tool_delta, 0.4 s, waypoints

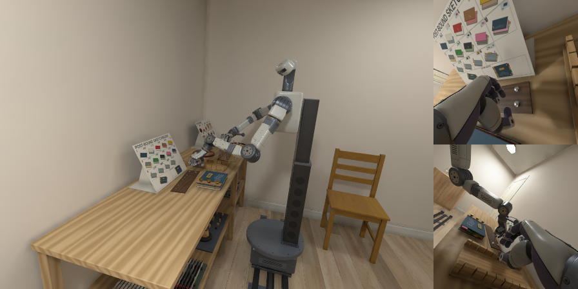R 88 430 1679, -31 76 -57, -36 -65 -67, 14, tips 15 32 124, 24 62 125, 7 61 125, -10 40 66, -21 39 59. L -116 538 1428, 1 100 0, 96 -1 28, 13, tips 17 -26 106, 18 -66 108, 6 -43 74, -10 -40 66, -21 -39 59. Base. Camera 590, 1 25 97, 100 -5 0

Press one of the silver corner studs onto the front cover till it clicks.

R500500500500500500499t500500500m500500500r500500500l500500500 L506497522501500499501t500501500i500499500m500500500r500500500l500501501 B500500500
